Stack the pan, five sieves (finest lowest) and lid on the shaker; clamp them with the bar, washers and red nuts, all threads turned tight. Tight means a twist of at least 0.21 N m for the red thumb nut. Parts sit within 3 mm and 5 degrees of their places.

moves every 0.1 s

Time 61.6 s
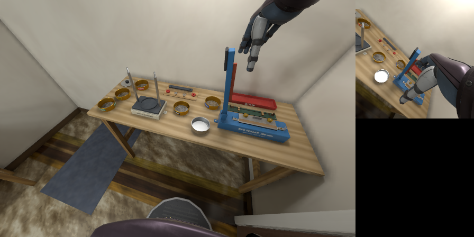C550 R542530322500600500519500598080t513490603i518589604m503590605r489590602l476588586e584492249 E511550

R499500500
B501503500
B504510500
B507520500
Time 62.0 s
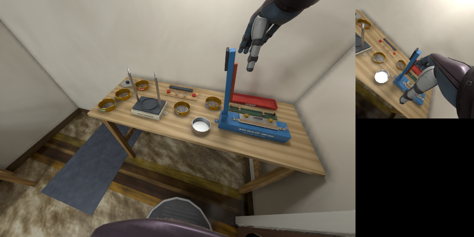C550 R542530322500600501519500598080t513490603i518589604m503590605r489590602l476588586e584492249 E511550

B511531499
R495500502 B515541499
B518549499
B520555499
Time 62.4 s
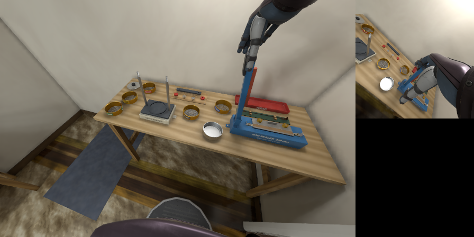C550 R542530322500600500519500598080t513490603i518589604m503590605r489590602l476588586e586492248 E511550

B522561499
B523564499
B524566499
B524566499
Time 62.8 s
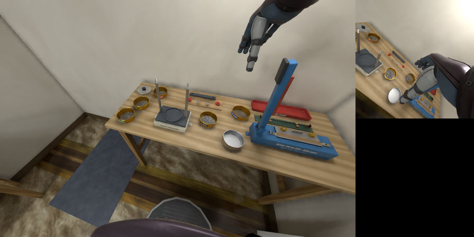C550 R542530322500600500519500598080t513490603i518589604m503590605r489590602l476588586e587492247 E511550

B523564499
B521560499
B520555499
B518548499
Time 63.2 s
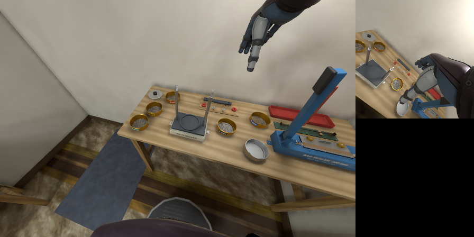C550 R543530322500600500519500598080t513490603i518589604m503590605r489590602l476588586e587492247 E511550

B515540499
B511531499
B507521500
B504510500
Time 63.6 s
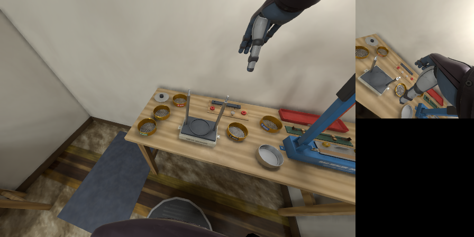C550 R543530322500600500519500598080t513490603i518589604m503590605r489590602l476588586e586492248 E511550

hold
hold
hold
hold
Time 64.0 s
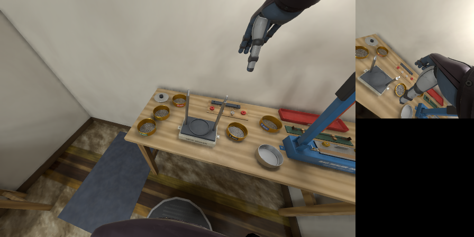C550 R542530322500600500519500598080t513490603i518589604m503590605r489590602l476588586e584492249 E511550

hold
R498501500
R499506500e501507500
R499514500e500515500
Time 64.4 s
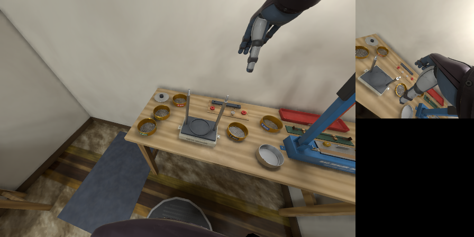C550 R542530322500600500519500598080t513490603i518589604m503590605r489590602l476588586e585491249 E511550

R499522500e500522500
R499527500e501524500
R499527500e502524500
R499524500e501523500
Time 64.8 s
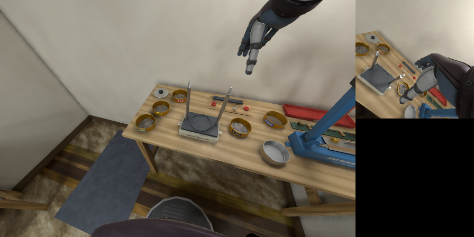C550 R542532322500600500519500598080t513490603i518589604m503590605r489590602l476588586e585491249 E511550

R499519500e500522499
R498512499e499518499
hold
hold
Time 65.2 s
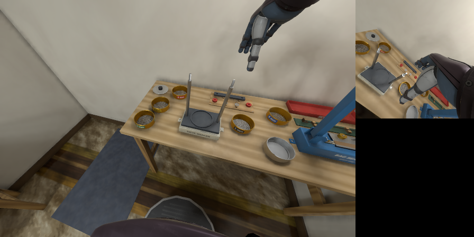C550 R542530322500600500519500598080t513490603i518589604m503590605r489590602l476588586e584492249 E511550

hold
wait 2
Rt500499500i500501500
R499500500t500495498i500506497m500503498r500501499
Rt500488493i500514492m500510494r500507496l500503498
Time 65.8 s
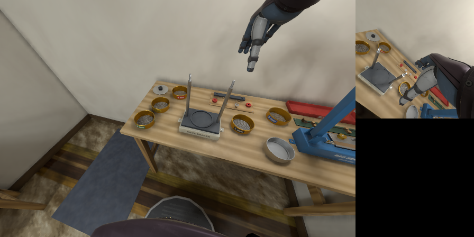C550 R542530322500600500519500598080t512486602i518591603m503591604r489591602l476588586e585492249 E511550

Rt499484490i500519488m500517490r500511494l499508494
Rt499485488i500517487m500516488r500517489l498514487
Ri500508493m500511491r500512492l498514486
Ri500505494r500508493
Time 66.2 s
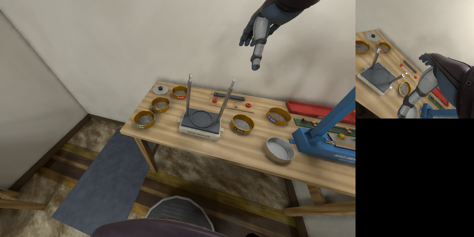C550 R542530322500600500519500598080t512470590i518608592m503609592r489608591l475601575e585492249 E511550

Rt501498498i500502497r500504496
Ri500502498r500503497
R501503500500501500500t501501501i500498502r500500501l500502498
R505509500500504500500t500505504i500495503m500498501r500499501
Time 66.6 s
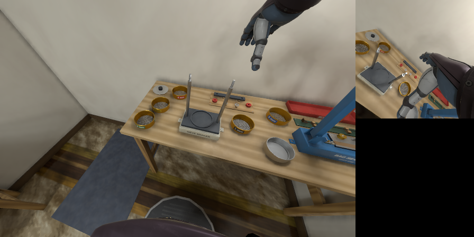C550 R543531322500600500520500598080t513469590i518609591m503610591r489610589l475603572e585492249 E511550

R512519499500507500500t500502502i500498501m500499501
R519529499500511500500m500499502
R525537499499515500500t500499499i500502499
R528542498499518500500e509508500
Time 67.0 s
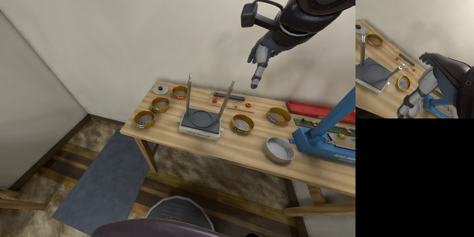C550 R551543321499600499537501593080t513471591i518608591m503609593r489609589l475604571e588495249 E511550

R531545497499518500500e511510500
R532545496500517500500e518519504
R533544497500515500500e522525506
R534545497500512500500e522525504
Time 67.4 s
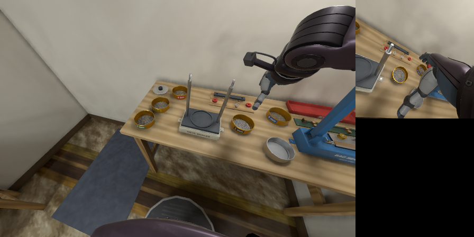C550 R565562320499600499557501582080t513471591i518608591m503609593r489609589l475604571e595502250 E511550

R534545497499510500500e520524501
R533544497499508500500
R534544496499507500500e524535498
R534544495500506500500e525538495
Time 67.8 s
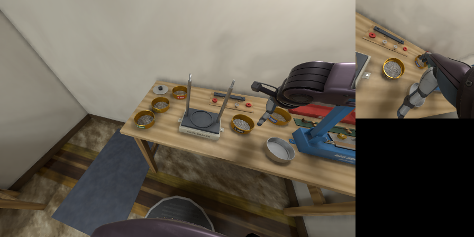C550 R580580319498600498566503575080t513471591i518608591m503609593r489609589l475604571e604513250 E511550

R535544493500507500500e524542492
R535542491500509500500e522543489
R535540487500511500500e520541484
R536538482500513499500e516538482
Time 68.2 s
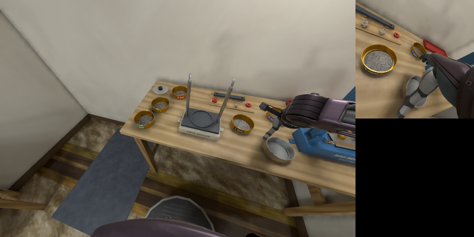C550 R594598314497600498575503566080t513471591i518608591m503609593r489609589l475604571e612530246 E511550

R534535479500514499500e513534480
R529531478499515500500e509527482
R521525480499513500500e506522485
R512519487500509500500e504516490
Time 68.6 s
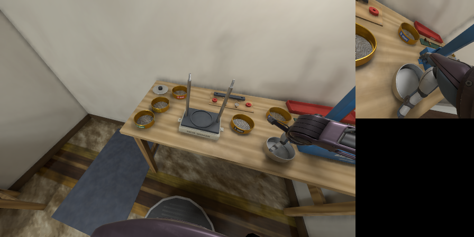C550 R605609306497600498586504550080t513471591i518608591m503609593r489609589l475604571e617541239 E511550

R506512493500505499500
R502506498
hold
R498500500
hold
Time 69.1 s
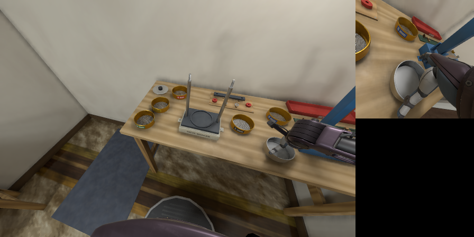C550 R606612305497600498588503548080t513471591i518608591m503609593r489609589l475604571e617544238 E511550

R499500500t500502503i500495504m500494504r500495504l501496505
R499504500t500504504
R500509501i500495504m500494504r500495504l501496505
R500508501i500496503m500496503r500495503l501497503
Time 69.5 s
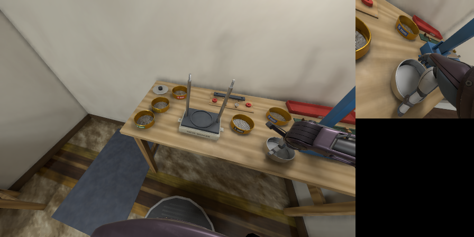C550 R607615305497600498588503548080t513474594i518603596m503603597r489604594l476600576e617544239 E511550

Rt500502501i500497502
Rt500502501
Rt500503502
Rt500504502i500496502m500498501
R499500500t500499500i500499500m501500500
Rt500500501i500496503m500495503r500497503l500496504
R499501500t500504502m500495503
